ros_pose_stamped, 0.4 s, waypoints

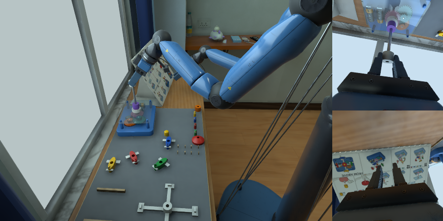R 647 -237 968, 68 33 -66, -44 90 0, 30. L 670 150 1105, 57 24 -79, -38 92 0, 31. Base. Camera 132 819 1502, 41 -73 -55, -88 -47 -4
right_pose: {position: {x: 0.6469, y: -0.2368, z: 0.9677}, orientation: {x: -0.208, y: 0.886, z: 0.094, w: 0.403}}
right_gripper: {position: 0.0296}
left_pose: {position: {x: 0.6696, y: 0.1505, z: 1.1046}, orientation: {x: -0.185, y: 0.927, z: 0.064, w: 0.319}}
left_gripper: {position: 0.0305}
base: {forward: 0.0000, left: 0.0000, turn_left: 0.000}

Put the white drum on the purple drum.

right_pose: {position: {x: 0.6469, y: -0.2367, z: 0.9678}, orientation: {x: -0.208, y: 0.886, z: 0.094, w: 0.403}}
left_pose: {position: {x: 0.6691, y: 0.1509, z: 1.0704}, orientation: {x: -0.185, y: 0.927, z: 0.064, w: 0.320}}
left_gripper: {position: 0.0000}
base: {forward: 0.0000, left: -0.0002, turn_left: 0.000}
